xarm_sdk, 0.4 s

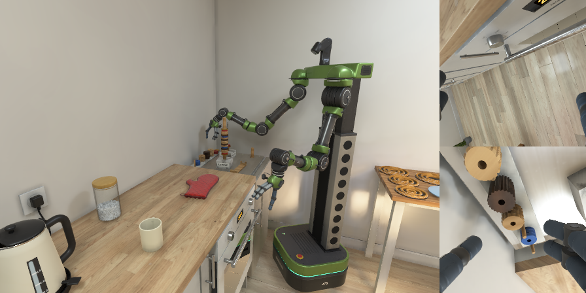R 710 -462 1041, 31 26 -92, -62 78 1, 62, tips 0 -40 146, 12 39 146, -12 39 147. L 583 464 935, 61 29 -74, -66 -32 -68, 126, tips 0 75 145, 12 -74 147, -12 -74 147. Base. Camera 967 1431 1513, -17 -95 -28, -98 18 -1
right.set_servo_cartesian([709.8, -462.2, 1041.3, 179.3, 23.6, -141.8])
right.set_gripper_position(418)
right.move_thumb(0.0, -40.3, 145.9)
right.move_index(11.5, 38.8, 146.4)
right.move_middle(-11.5, 38.7, 146.9)
left.set_servo_cartesian([582.9, 463.6, 935.4, -137.4, -0.1, -64.2])
left.set_gripper_position(850)
left.move_thumb(0.0, 75.2, 145.4)
left.move_index(11.5, -74.1, 146.5)
left.move_middle(-11.5, -74.1, 146.5)
base.move(0.0, 0.0, 0.0)

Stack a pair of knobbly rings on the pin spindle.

right.set_servo_cartesian([772.5, -404.7, 970.5, 179.8, 23.8, -142.1])
right.move_thumb(0.0, -40.5, 145.9)
right.move_index(11.5, 38.8, 147.1)
right.move_middle(-11.5, 39.1, 146.9)
left.set_servo_cartesian([582.8, 463.7, 935.5, -137.4, -0.2, -64.2])
base.move(0.1, -0.1, 0.0)
